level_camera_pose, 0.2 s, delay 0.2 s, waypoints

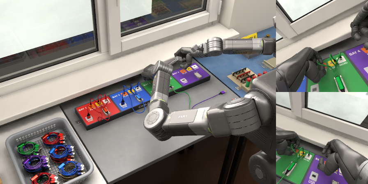R 204 1075 1399, -41 91 -10, -51 -14 85, 6, tips 17 32 106, 18 62 108, 6 44 74, -10 41 66, -21 39 59. L 87 1123 1344, 13 96 23, 59 11 -80, 0, tips 18 -38 107, 19 -54 108, 7 -46 62, -10 -44 56, -22 -42 50. Base. Camera 1160, 0 67 75, 100 0 0
R551769600459591490449486585006t500500500i500500500m500500500r500500500l500500500 L522781586513596523559511420000t500500500i500500500m500500500r500500500l500500500 B500500500

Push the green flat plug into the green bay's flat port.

R551769600459591490449486585005i500501500r500500499 L522782586514596523559510420000t506472478i507525477l501500500
